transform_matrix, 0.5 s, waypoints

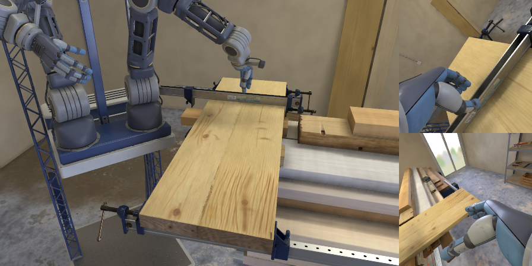R 516 -107 1416, -2 87 -49, 95 -13 -27, 81, tips 13 -10 103, 18 89 104, 3 90 105, -11 90 102. L 449 451 1214, 0 0 -100, 61 -79 0, 30, tips 13 -19 104, 18 -61 105, 3 -62 105, -10 -63 102. Camera 1314 -235 1635, -76 43 -49, 50 87 -1
right matrix: 0.299 0.954 -0.025 0.516 0.478 -0.127 0.869 -0.107 0.826 -0.272 -0.494 1.416; gripper: 0.081; thumb: 0.013 -0.010 0.103; index: 0.018 0.089 0.104; middle: 0.003 0.090 0.105; ring: -0.011 0.090 0.102
left matrix: 0.789 0.615 -0.002 0.449 0.615 -0.789 -0.001 0.451 -0.002 -0.001 -1.000 1.214; gripper: 0.030; thumb: 0.013 -0.019 0.104; index: 0.018 -0.061 0.105; middle: 0.003 -0.062 0.105; ring: -0.010 -0.063 0.102

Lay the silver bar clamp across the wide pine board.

right matrix: 0.298 0.954 -0.025 0.516 0.478 -0.127 0.869 -0.107 0.826 -0.271 -0.494 1.416
left matrix: 0.788 0.615 -0.001 0.448 0.615 -0.788 0.000 0.451 -0.001 0.000 -1.000 1.180; gripper: 0.033; thumb: 0.012 -0.016 0.105; middle: 0.004 -0.062 0.105
